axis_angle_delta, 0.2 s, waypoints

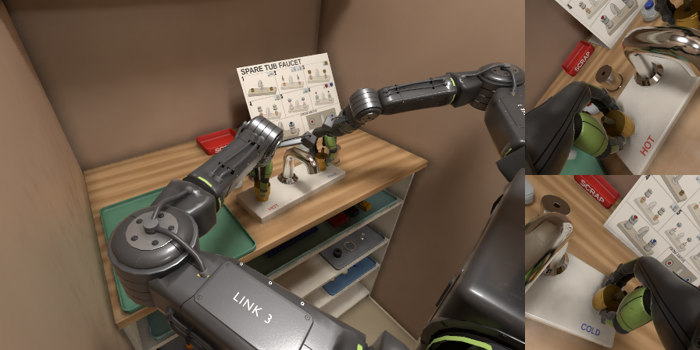R 514 -269 62, -1 -1 -100, 99 -16 -1, 35, tips 15 22 124, 24 71 125, 6 72 125, -10 40 59, -21 39 53. L 538 -40 66, -1 0 -100, -84 54 1, 35, tips 13 -21 124, 24 -71 125, 6 -70 124, -10 -40 59, -21 -39 53. Base. Camera 111 354 505, 60 -56 -57, -69 -72 -1

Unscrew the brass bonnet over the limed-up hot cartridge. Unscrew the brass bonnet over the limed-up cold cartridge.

right position: 0.0 -0.1 0.0; rotation: 0.03 0.01 1.00 21.1; gripper: 2.0; thumb: 0.2 2.9 -0.9; index: -0.2 -1.5 -0.4; middle: 0.0 -1.4 -0.5; ring: 0.0 0.1 -0.2; little: 0.0 0.1 -0.1
left position: 0.1 -0.1 0.0; rotation: 0.00 0.00 1.00 21.6; gripper: 2.0; thumb: 0.6 -3.1 -1.0; index: -0.2 1.5 -0.4; middle: 0.0 1.2 -0.4; ring: 0.0 -0.1 -0.1; little: 0.0 0.0 -0.1
base: 0.0 0.0 0.0
